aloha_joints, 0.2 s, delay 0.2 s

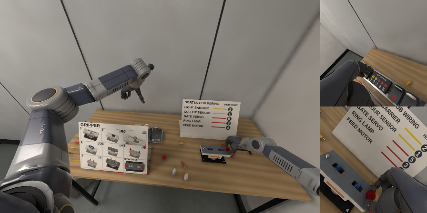R joints 51 73 -105 61 85 -32 -6, 620 -308 101, 0 0 -100, 95 30 0, 10, tips 16 30 124, 15 65 125, 6 45 63, -10 43 56, -22 42 51. L joints 33 99 -84 67 60 -98 101, 636 284 384, 13 -8 -99, -36 -93 3, 96, tips 15 12 123, 21 -106 124, 4 -106 125, -13 -107 122, -28 -104 102. Torso joints 700. Base. Camera 120 18 755, 77 18 -61, 22 -98 0
[0.576, 1.733, -1.470, 1.172, 1.041, -1.712, 1.770, 1.00, 0.015, 0.012, 0.123, 0.021, -0.106, 0.124, 0.004, -0.106, 0.125, -0.013, -0.107, 0.122, -0.028, -0.104, 0.102, 0.891, 1.268, -1.837, 1.072, 1.488, -0.553, -0.104, 0.10, 0.016, 0.030, 0.124, 0.015, 0.065, 0.125, 0.006, 0.045, 0.063, -0.010, 0.043, 0.056, -0.022, 0.042, 0.051, 0.700, 0.000, 0.000, 0.000]

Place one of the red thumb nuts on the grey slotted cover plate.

[0.577, 1.733, -1.470, 1.172, 1.041, -1.712, 1.770, 1.00, 0.015, 0.012, 0.123, 0.021, -0.106, 0.124, 0.004, -0.106, 0.125, -0.013, -0.107, 0.122, -0.028, -0.104, 0.102, 0.891, 1.270, -1.838, 1.077, 1.484, -0.553, -0.096, 0.14, 0.016, 0.027, 0.125, 0.015, 0.068, 0.125, 0.006, 0.045, 0.063, -0.010, 0.042, 0.056, -0.022, 0.042, 0.050, 0.700, 0.000, 0.000, 0.000]
